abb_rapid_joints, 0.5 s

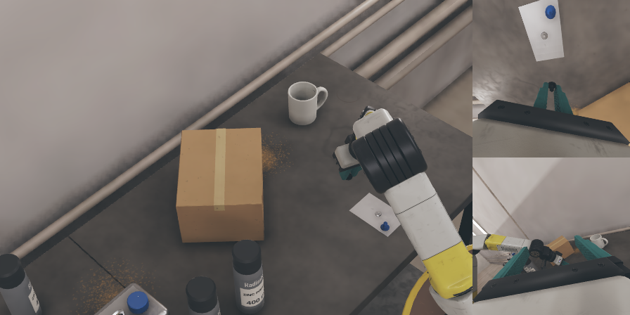R joints 37 -18 -25 138 72 87 70, 382 -260 392, 80 60 -7, 55 -77 -32, 110. L joints 1 30 34 116 -55 31 47, 577 -66 87, 34 -15 -93, 40 91 0, 16. Camera -197 986 1522, 51 -46 -73, -71 -71 -5
T_ROB_R: MoveAbsJ [37.0,-18.1,-24.9,138.2,72.0,87.0,70.1], vmax, fine, tool0;
T_ROB_R: g_MoveTo 110.0;
T_ROB_L: MoveAbsJ [1.1,29.9,33.8,116.1,-54.6,30.9,47.1], vmax, fine, tool0;
T_ROB_L: g_MoveTo 16.1;

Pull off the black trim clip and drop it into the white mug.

T_ROB_R: MoveAbsJ [37.1,-18.2,-24.9,138.2,71.9,87.1,70.1], vmax, fine, tool0;
T_ROB_L: MoveAbsJ [-3.2,40.8,34.0,93.7,-52.3,38.9,38.4], vmax, fine, tool0;
T_ROB_L: g_MoveTo 0.0;
